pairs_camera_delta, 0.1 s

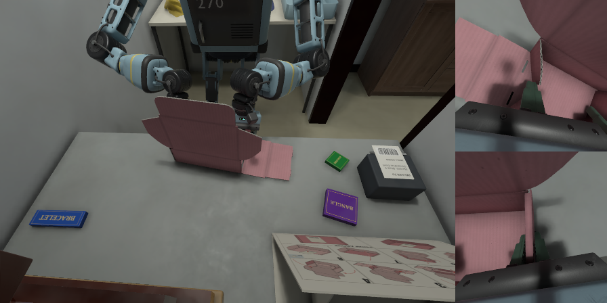R -158 -30 767, -1 91 42, -100 -5 6, 16. L 34 -16 719, -9 86 49, -100 -7 -6, 0. Base. Camera 1390, -4 -60 -80

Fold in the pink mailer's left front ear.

R: position x=+5 y=+1 z=+6 rotation rx=-1.3 ry=-0.1 rz=-3.9 grip=-16 | L: position x=-5 y=+12 z=-5 rotation rx=-0.3 ry=+0.3 rz=-1.1 | base forward=+0 left=+0 turn_left=+0.0
